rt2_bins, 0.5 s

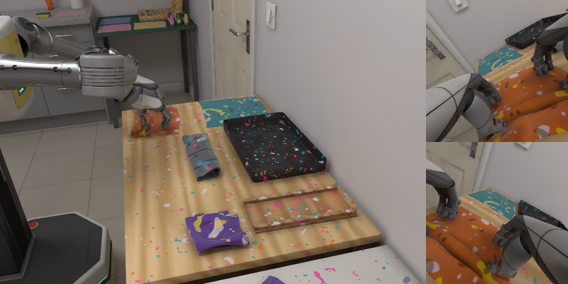R 545 -55 822, 4 16 -99, 100 1 5, 38, tips 14 24 134, 25 78 136, 7 78 135, -11 79 132. L 538 96 823, 5 -16 -99, -100 -2 -4, 39, tips 14 -23 134, 25 -78 135, 6 -78 135, -11 -79 131. Base. Camera 528 -1284 1427, 16 86 -49, 98 -20 -4

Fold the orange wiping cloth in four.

0 128 128 123 128 128 128 156 128 127 128 128 128 128 128 128 128 128 128 128 128 128 123 128 128 128 158 128 128 128 128 128 128 128 128 128 128 128 128 128 128 128
